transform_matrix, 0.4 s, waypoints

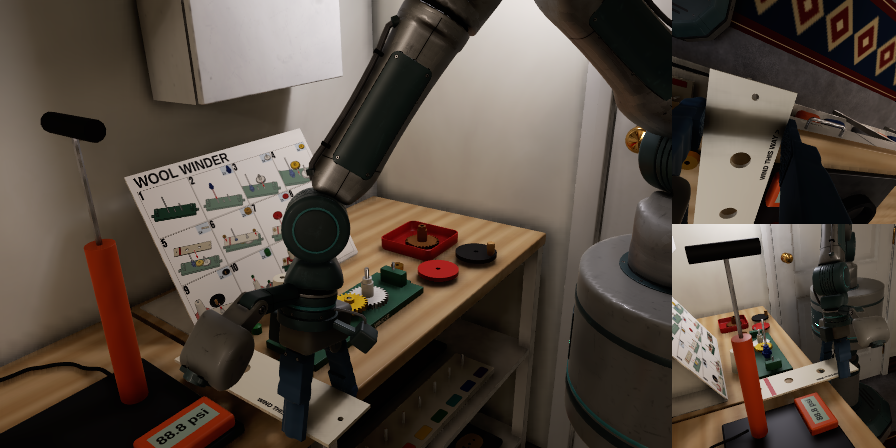R 295 540 48, -1 23 -97, -11 97 23, 83. Base. Camera -129 870 517, 66 -65 -37, -71 -70 -6
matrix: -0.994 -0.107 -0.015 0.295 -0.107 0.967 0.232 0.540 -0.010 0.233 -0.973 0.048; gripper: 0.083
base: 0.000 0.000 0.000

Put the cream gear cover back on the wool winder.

matrix: -0.855 -0.507 -0.105 0.328 -0.518 0.833 0.195 0.449 -0.011 0.221 -0.975 0.145; gripper: 0.072
